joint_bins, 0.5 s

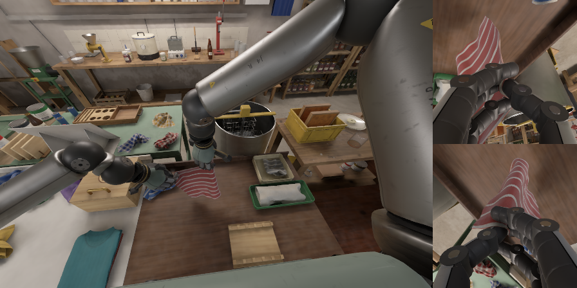R joints 130 3 -126 113 -51 17 48, 475 -11 312, 17 -5 -98, -83 53 -17, 0, tips 0 -6 145, 23 -5 144, 0 10 150, -23 -6 144. L joints 49 57 -52 133 -74 -24 -7, 461 142 249, 36 -39 -85, 89 43 18, 0, tips 0 6 145, 23 5 144, 0 -9 150, -23 5 144. Torso joints 852. Base. Camera 135 -7 779, 68 -8 -73, -11 -99 0

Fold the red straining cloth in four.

126 122 119 121 135 144 76 0 128 128 128 128 128 128 128 128 128 128 128 128 181 122 91 110 109 173 114 0 128 128 128 128 128 128 128 128 128 128 128 128 128 128 128 128
